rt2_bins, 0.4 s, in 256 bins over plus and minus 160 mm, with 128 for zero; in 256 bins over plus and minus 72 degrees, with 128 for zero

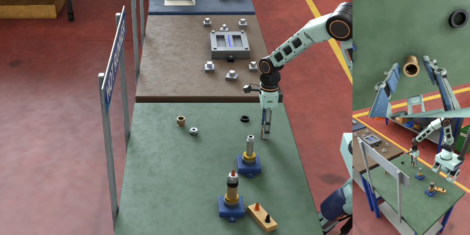R 365 -204 43, -1 0 -100, -2 -100 0, 57. Base. Camera 665 1460 1179, 2 -84 -55, -100 -2 -1

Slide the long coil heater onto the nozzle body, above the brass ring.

0 128 128 128 128 128 128 224 128 128 128
